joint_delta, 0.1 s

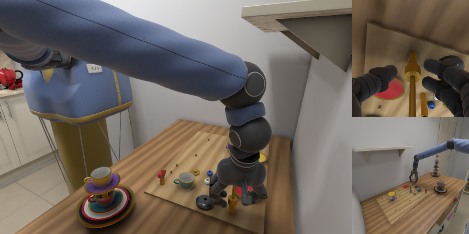R joints 103 32 -121 83 -56 31 -56, 866 -176 68, -12 32 -94, -93 -35 0, 38, tips 0 -31 177, 15 29 178, -15 30 178. Torso joints 663. Base. Camera 954 -622 475, -50 79 -35, 85 53 -1

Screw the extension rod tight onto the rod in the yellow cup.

R500501500501500500500495t500505499i500496500m500497500
